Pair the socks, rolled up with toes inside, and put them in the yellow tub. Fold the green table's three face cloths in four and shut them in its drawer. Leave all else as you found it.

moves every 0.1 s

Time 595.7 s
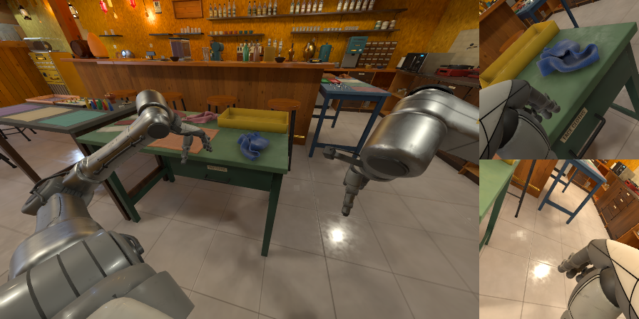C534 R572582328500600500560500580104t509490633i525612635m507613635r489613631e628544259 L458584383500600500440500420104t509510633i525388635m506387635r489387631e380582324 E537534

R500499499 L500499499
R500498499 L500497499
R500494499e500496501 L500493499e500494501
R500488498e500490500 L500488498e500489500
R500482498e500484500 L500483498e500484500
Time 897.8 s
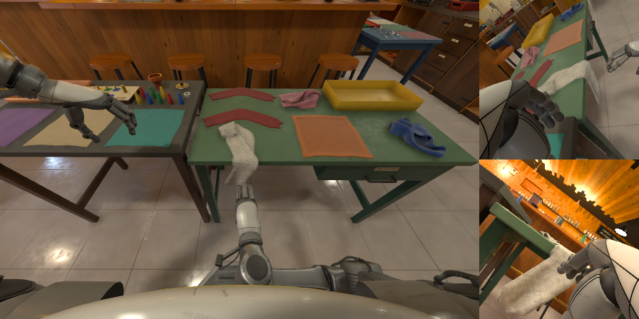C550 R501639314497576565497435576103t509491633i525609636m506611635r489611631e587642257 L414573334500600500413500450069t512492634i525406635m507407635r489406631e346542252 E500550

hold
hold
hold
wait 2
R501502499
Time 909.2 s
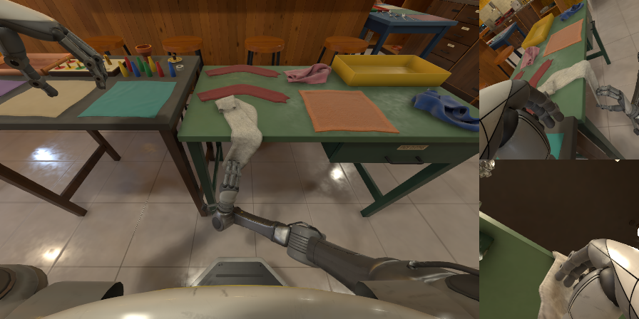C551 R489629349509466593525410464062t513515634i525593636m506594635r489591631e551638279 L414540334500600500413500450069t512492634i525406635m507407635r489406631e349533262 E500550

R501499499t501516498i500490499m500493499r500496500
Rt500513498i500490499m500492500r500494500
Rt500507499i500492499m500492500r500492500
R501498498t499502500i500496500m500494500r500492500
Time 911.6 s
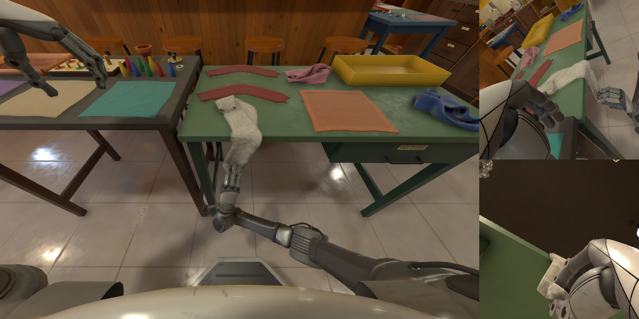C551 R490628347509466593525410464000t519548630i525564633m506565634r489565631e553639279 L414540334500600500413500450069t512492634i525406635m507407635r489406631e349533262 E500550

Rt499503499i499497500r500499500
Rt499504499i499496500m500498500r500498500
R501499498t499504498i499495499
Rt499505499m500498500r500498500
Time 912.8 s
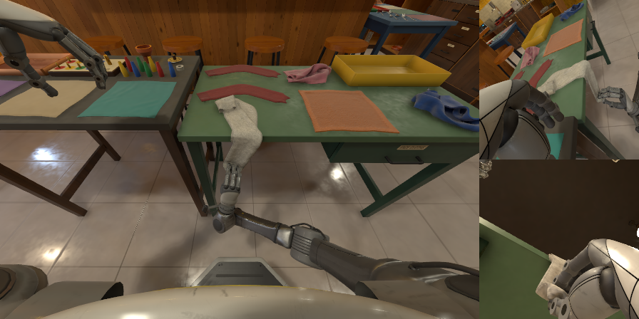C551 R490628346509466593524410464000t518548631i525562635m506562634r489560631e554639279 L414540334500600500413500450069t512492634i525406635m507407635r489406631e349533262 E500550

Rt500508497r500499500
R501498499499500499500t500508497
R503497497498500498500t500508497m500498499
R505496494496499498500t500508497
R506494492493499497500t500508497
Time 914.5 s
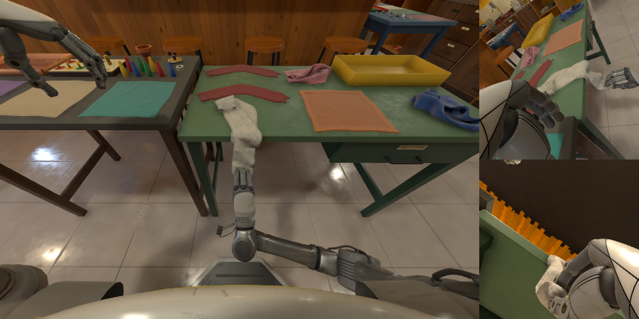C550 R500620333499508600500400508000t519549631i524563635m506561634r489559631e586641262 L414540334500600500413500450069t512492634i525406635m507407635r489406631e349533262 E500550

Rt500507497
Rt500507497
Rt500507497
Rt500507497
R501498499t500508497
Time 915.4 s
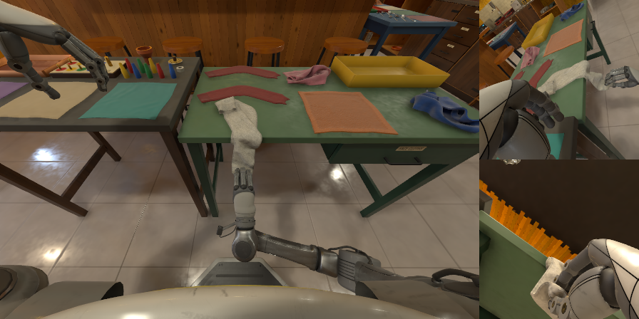C550 R500619333500508600500400508000t519549631i524563635m506561634r489559631e586642262 L414542334500600500413500450069t512492634i525406635m507407635r489406631e348534261 E500550

R501490499t500507497e500490500 Le499493496
R501488499t500508497e500488500 L501500499e498492495
R501486499t500508497e500487500 Le498490494
R500485499t500507497e500486500 Le498489494
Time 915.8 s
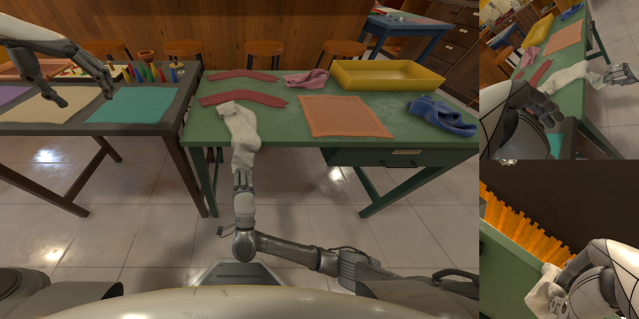C550 R500619333500508600500400508000t519550631i524563635m506561634r489559631e586642262 L414547334500600500413500450069t512492634i525406635m507407635r489406631e348535259 E500550

R501484500t500507497e500484500 Le498487494
R501482500t500507497e500482500 Le498486493
R501481499t500507497e500481500 Le498485493
R500480499t500507497e500480500 Le498485494
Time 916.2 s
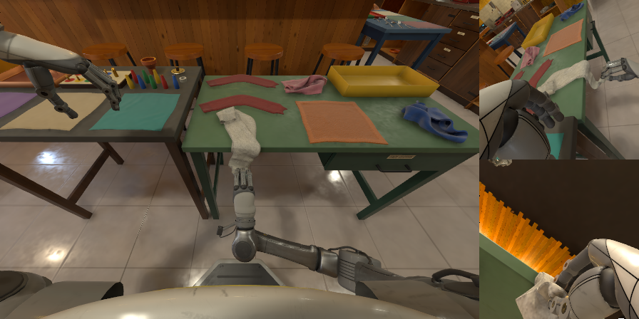C550 R500619333500508600500400508000t519549631i524563635m506561634r489559631e586642262 L414554334500600500413500450069t512492634i525406635m507407635r489406631e347536256 E500550

R500479499t500508497e500479500 Le498485494
R501478499t500508497e500478501 Le498485495
R501477499t500508497e500478501 L501500499e498485495
R501476499t500507497e500478501 Le498486496
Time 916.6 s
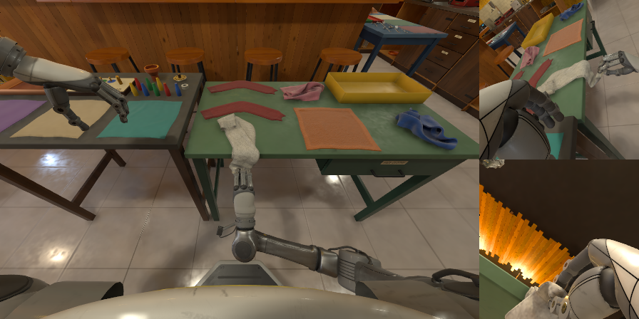C550 R500619333500509600500400508000t519550631i524563635m506561634r489559631e586642262 L414563334500600500413500450069t512492634i525406635m507407635r489406631e346538253 E500550

R501475499t500507497e500478500 Le498487496
R501475499t500507497e500478500 Le498487497
R501475500t500507497e500478500 Le499487497
R501475500t500507497e500478501 Le499487497
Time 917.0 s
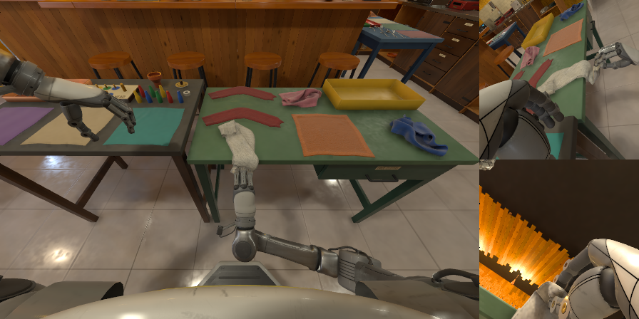C550 R500618333500509600500400509000t519549631i524563635m506561634r489559631e586643262 L414573334500600500413500450069t512492634i525406635m507407635r489406631e346542252 E500550

R500475499t500508497e500478501 Le499488498
R500477499t500508497e500478501 Le499488498
R501478499t500507497e500478500 Le499489498
R501478499t500507497e500478500 Le499489498
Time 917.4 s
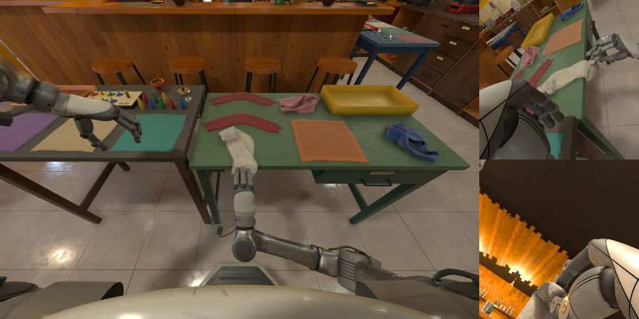C550 R500618333500509600500400509000t519549631i524563635m506561634r489559631e586643262 L414582334500600500413500450069t512492634i525406635m507407635r489406631e345546251 E500550

R501477499t500507497e500478500 Le499489498
R501478499t500508497e500478501 Le499489499
R501478499t500508497e500478501 Le499489499
R501480499t500507497e500478500 Le500490499
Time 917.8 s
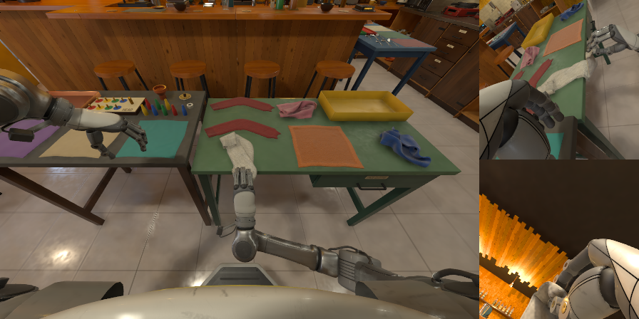C550 R500618333500509600500400509000t519550631i524563635m506561634r489559631e586642262 L414591334500600500413500450069t512492634i525406635m507407635r489406631e345550250 E500550

R501481500t500507497e499478500 L501498498e500490499
R501482499t500507497e499478500 Le500491499
R501483499t500507497e499481500 Le500492500
R501485499t500508497e500484500 Le500494500
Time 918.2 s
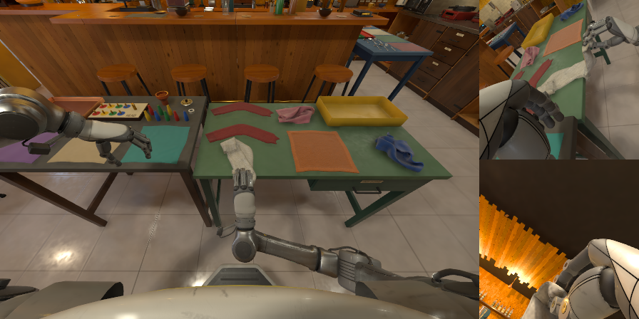C550 R500620333500508600500400508000t519549631i524563635m506561634r489559631e586642262 L414599333500600500413500450069t512492634i525406635m507407635r489406631e345554249 E500550

R501486499t500508497e500487501 Le500495500
R501487499t500507497e500489501 L501498499e500496500
R501489499t500507497e499491501 Le500497501
R501491499t500507497e499493500 L501498499
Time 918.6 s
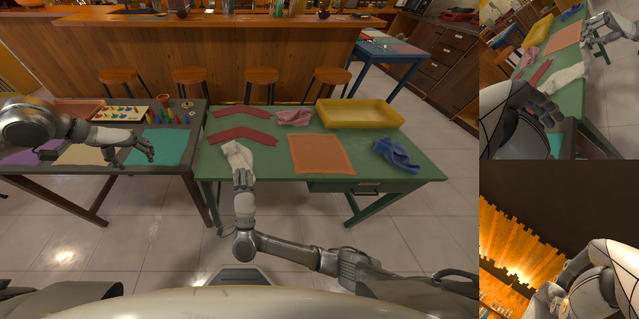C550 R500620333500509600500400509000t519549631i524563635m506561634r489559631e586642262 L414604333500600500413500450069t512492634i525406635m507407635r489406631e345556249 E500550

R500493499t500507497e499494500
R500495499t500508497e499496501 L501498499
R501497499t500508497
Rt500507497
Rt500507497
Rt500507497
Rt500507497
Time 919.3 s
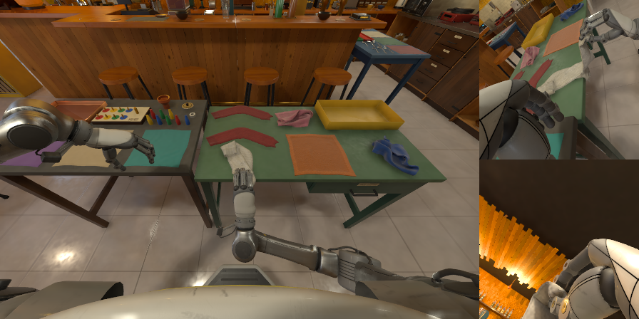C550 R500620333500508600500400508000t519549631i524563635m506561634r489559631e586641262 L414605333500600500413500450069t512492634i525406635m507407635r489406631e345557249 E500550

Rt500508497
R501498501t500508497
R502497505499500500500t500507497
R503495509498499500500t500507497
R504494513498499500500t500507497
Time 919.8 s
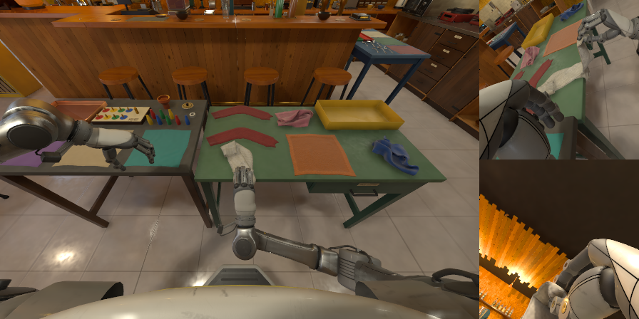C550 R500619335499510600500400510000t519549631i524563635m506561634r489559631e586641263 L414605333500600500413500450069t512492634i525406635m507407635r489406631e345557249 E500550

R505492517498499500500t500507497
R505491521497499500500t500508497
R504489522497498500500t500508497
R504487522497498500500t500507497
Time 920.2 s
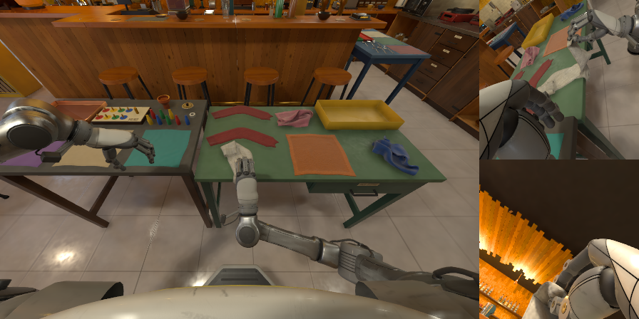C550 R502616344497514599499401514000t519550631i524563635m506561634r489559631e588639267 L414605333500600500413500450069t512492634i525406635m507407635r489406631e345557249 E500550

R503487520497499500500t500507497
R502487520497499500500t500507497
R501486519498498500500t500507497
R501485519499498500500t500507497
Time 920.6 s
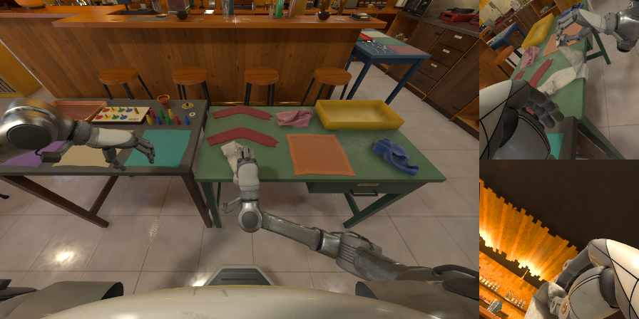C550 R502611353495518598499402518000t519549631i524563635m506561634r489559631e588637272 L414605333500600500413500450069t512492634i525406635m507407635r489406631e345557249 E500550

R499484518499498500500t500507497
R498483518499498500500t500508497e498492519
R497482518500497500500t500508497
R496482517500497500500t500507497
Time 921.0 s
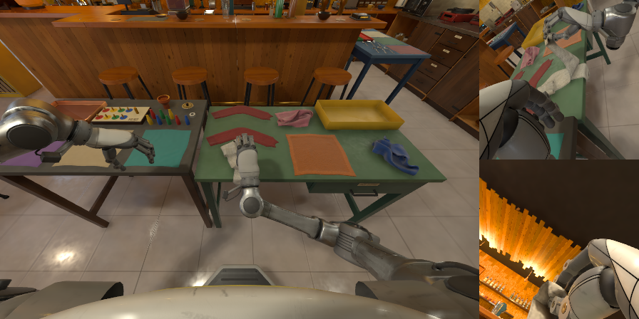C551 R501604361492519598498402519000t519549631i524563635m506561634r489559631e587634279 L414605333500600500413500450069t512492634i525406635m507407635r489406631e345557249 E500550

R496482517t500507497
R496481517499498501500t500507497
R495481517499498500500t500508497
R495482517499497500500t500508497
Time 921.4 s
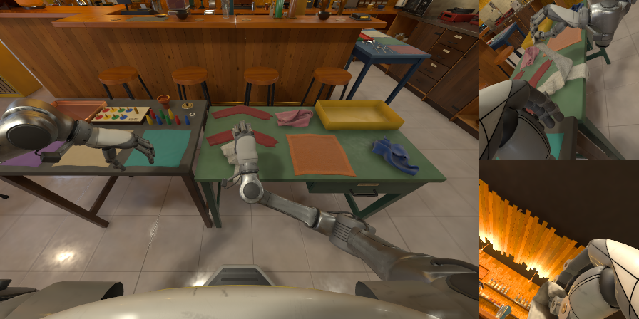C551 R498597368489520597497402520000t519549631i524563635m506561634r489559631e585631286 L414605333500600500413500450069t512492634i525406635m507407635r489406631e345557249 E500550

R495482517t500507497
R495483517500498500500t500507497
R495484518499498500500t500507497e496489518
R496485519499497500500t500507497
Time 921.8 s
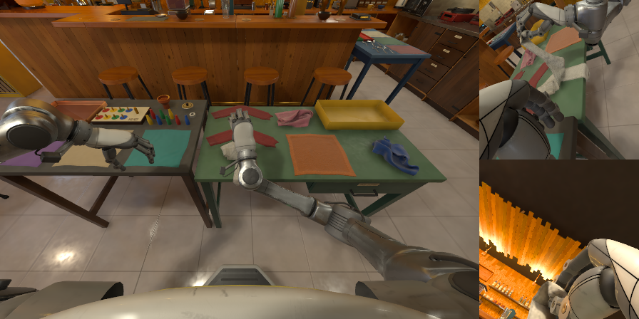C551 R496590376486521597497402521000t519549631i524563635m506561634r489559631e583628292 L414605333500600500413500450069t512492634i525406635m507407635r489406631e345557249 E500550

R495485519499497500500t500507497
R495485518499498500500t500508497
R494484519499498500500t500508497
R494485519499498500500t500507497
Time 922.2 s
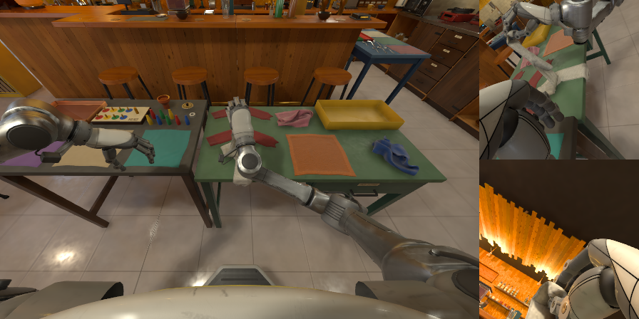C551 R493585384483523596496403522000t519549631i524563635m506561634r489559631e581623299 L414605333500600500413500450069t512492634i525406635m507407635r489406631e345557249 E500550

R494485519499498500500t500507497
R494486519499497500500t500507497e495486517
R494487520499497500500t500508497e495484518
R493487519499498500500t500508497
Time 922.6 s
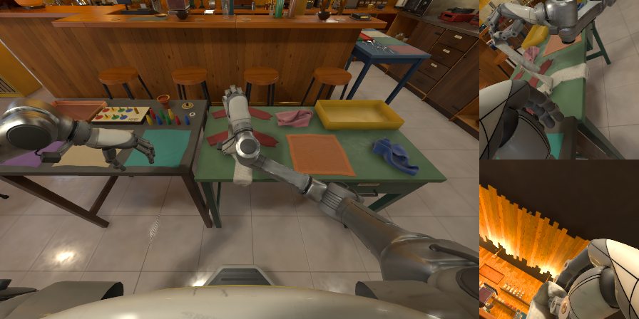C551 R490579393479524595495403524000t519549631i524563635m506561634r489559631e578618305 L414605333500600500413500450069t512492634i525406635m507407635r489406631e345557249 E500550

R493487519499498500500t500507497
R493488520499497500500t500507497
R494489520t500507497
R494490520499498500500t500507497
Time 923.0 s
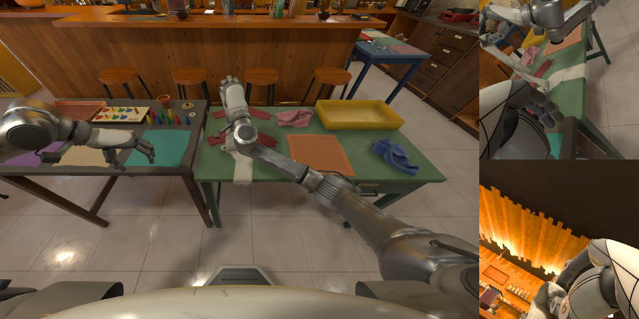C551 R486575402476526594494403525000t519549631i524563635m506561634r489559631e575613311 L414605333500600500413500450069t512492634i525406635m507407635r489406631e345557248 E500550

R493491520500498500500t500507497e492485514
R493491521500498500500t500508497e492483515
R493492521500498500500t500508497
R493492521500498500500t500507497
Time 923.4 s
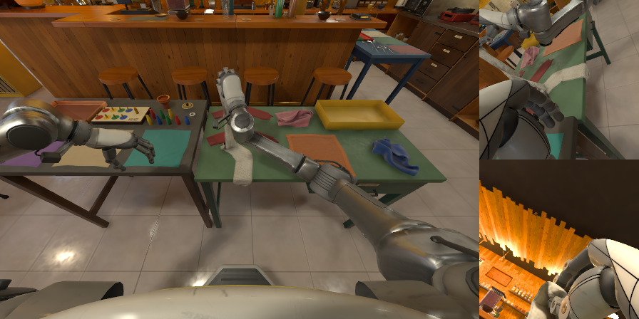C551 R483572411474526593493404525000t519549631i524563635m506561634r489559631e571607316 L414605333500600500413500450069t512492634i525406635m507407635r489406631e345557248 E500550

R492492521500498500500t500507497
R493493521500498500500t500507497
R493493520500498500500t500508497
R494494517500498500500t500508497
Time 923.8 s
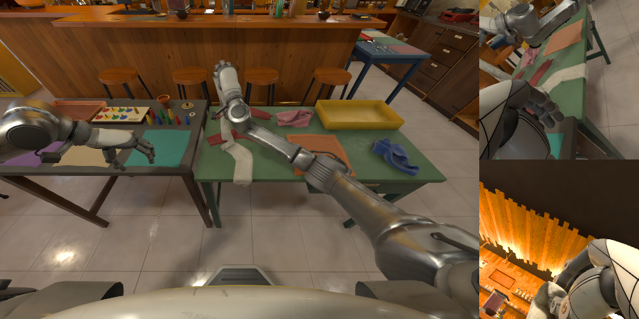C551 R479570420471526592492403525000t519549631i524563635m506561634r489559631e567601321 L414605333500600500413500450069t512492634i525406635m507407635r489406631e345557248 E500550

R496495513t500507497
R497496509500499500500t500507497
R499498505t500507497
Rt500507497
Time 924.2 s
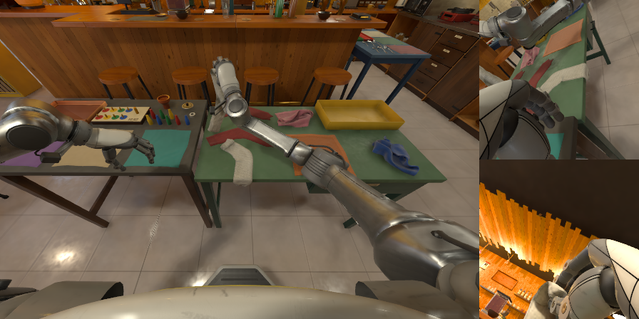C551 R477569425470526592492404525000t519549631i524563635m506561634r489559631e564598323 L414605333500600500413500450069t512492634i525406635m507407635r489406631e345557248 E500550

Rt500507497
Rt500508497
Rt500508497
Rt500507497
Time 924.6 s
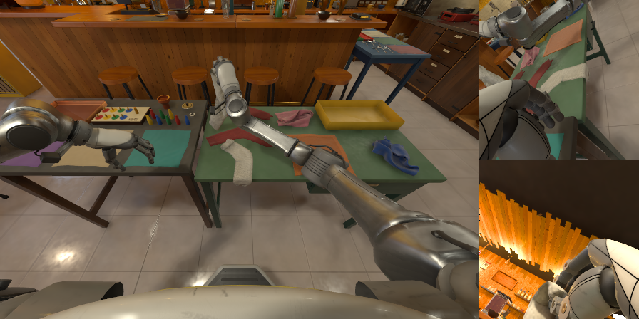C551 R477569425470526592492404525000t519549631i524563635m506561634r489559631e564598323 L414605333500600500413500450069t512492634i525406635m507407635r489406631e345557248 E500550

Rt500507497
R501498498t500507497
Rt500507497
Rt500508497
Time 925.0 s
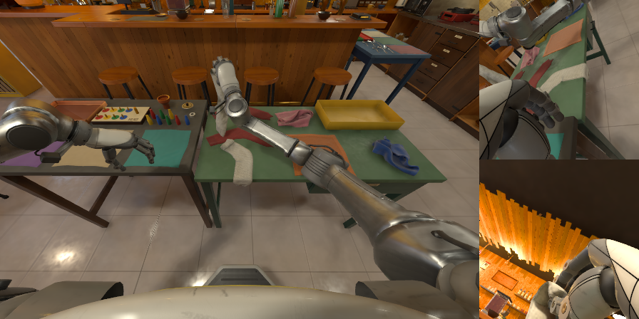C551 R477568425470526592491404525000t519549631i524563635m506561634r489559631e564598323 L414605333500600500413500450069t512492634i525406635m507407635r489406631e345557248 E500550

Rt500508497
Rt500507497
Rt500507497
Rt500507497
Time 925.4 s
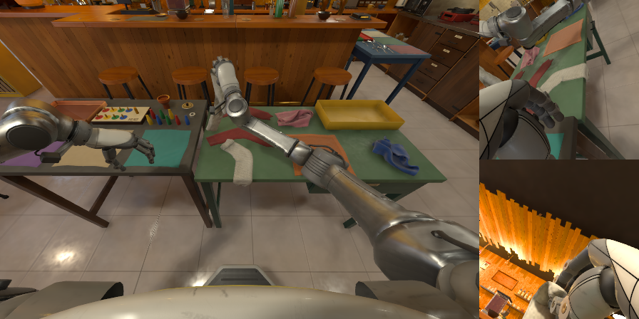C551 R477568425470526592492404525000t519549631i524563635m506561634r489559631e564598323 L414605333500600500413500450069t512492634i525406635m507407635r489406631e345557248 E500550

Rt500507497
Rt500507497
Rt500508497
Rt500508497
